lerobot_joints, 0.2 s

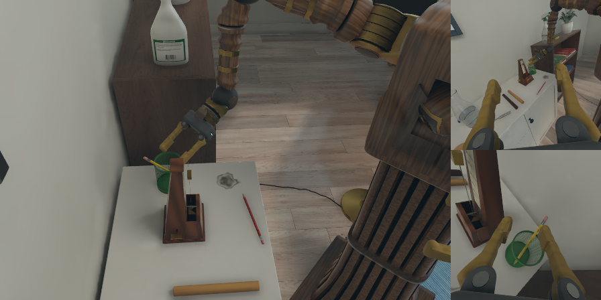R joints 131 58 -25 108 129 -54 -17, 436 -565 151, 89 -10 -44, -3 -99 16, 50. L joints 124 42 30 117 58 -49 32, 416 41 371, 4 -100 -4, -100 -4 4, 100. Torso joints 489. Camera 897 -5 837, -56 -46 -68, -65 76 2
{"right_j1.pos": 131.4, "right_j2.pos": 57.6, "right_j3.pos": -24.6, "right_j4.pos": 108.3, "right_j5.pos": 128.8, "right_j6.pos": -54.1, "right_j7.pos": -16.7, "right_grip.pos": 50, "left_j1.pos": 123.8, "left_j2.pos": 41.9, "left_j3.pos": 29.7, "left_j4.pos": 116.6, "left_j5.pos": 57.6, "left_j6.pos": -48.6, "left_j7.pos": 31.7, "left_grip.pos": 100, "t1.pos": 488.7}

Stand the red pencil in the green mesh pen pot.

{"right_j1.pos": 131.3, "right_j2.pos": 50.0, "right_j3.pos": -27.0, "right_j4.pos": 116.8, "right_j5.pos": 130.9, "right_j6.pos": -53.5, "right_j7.pos": -24.9, "right_grip.pos": 50, "left_j1.pos": 123.8, "left_j2.pos": 41.9, "left_j3.pos": 29.7, "left_j4.pos": 116.6, "left_j5.pos": 57.6, "left_j6.pos": -48.5, "left_j7.pos": 31.7, "left_grip.pos": 100, "t1.pos": 488.7}
